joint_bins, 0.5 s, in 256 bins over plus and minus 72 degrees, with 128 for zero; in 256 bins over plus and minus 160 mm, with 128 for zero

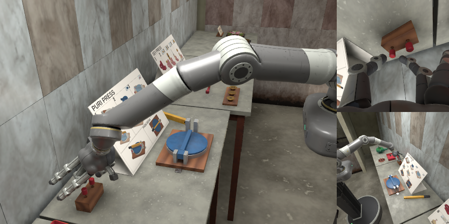R joints -35 73 -18 55 -21 44 -31, 823 269 97, 43 -20 -88, 50 86 5, 32, tips 0 -29 175, 30 125 157, 0 27 178, -30 125 157. Torso joints 919. Base. Camera 284 984 784, 30 -84 -46, -94 -33 -1

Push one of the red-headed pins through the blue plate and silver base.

129 131 128 125 128 128 128 0 128 146 123 128 123 132 128 102 120 128 123 132 128 128 128 128
